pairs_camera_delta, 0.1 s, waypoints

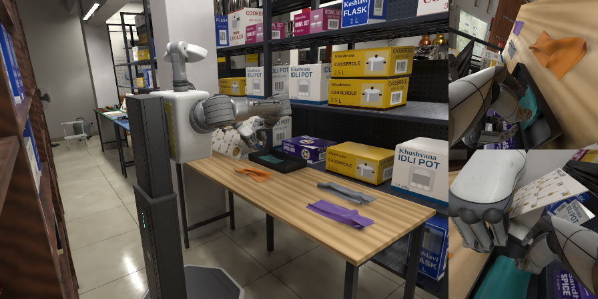R 234 -27 1801, 3 96 27, -45 -22 86, 19, tips 15 26 134, 16 76 135, 7 47 80, -11 43 72. L 173 -14 1764, 43 76 48, -54 -21 81, 19, tips 14 -26 134, 17 -76 136, 7 -47 80, -11 -43 72. Base. Camera 597, -6 -96 -28

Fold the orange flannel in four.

R: position x=-2 y=-2 z=-2 rotation rx=-0.2 ry=-0.1 rz=+0.5 grip=+1 thumb thumb_x=+0 thumb_y=-1 thumb_z=+0 index index_x=+0 index_y=+0 index_z=+0 middle middle_x=+0 middle_y=+0 middle_z=+0 ring ring_x=+0 ring_y=+0 ring_z=+0 | L: position x=-3 y=-1 z=-2 rotation rx=+0.1 ry=+0.0 rz=-0.2 grip=-1 thumb thumb_x=+0 thumb_y=+0 thumb_z=+0 index index_x=+0 index_y=+0 index_z=+0 middle middle_x=+0 middle_y=+0 middle_z=+0 ring ring_x=+0 ring_y=+0 ring_z=-1 | base forward=-50 left=+10 turn_left=+0.1
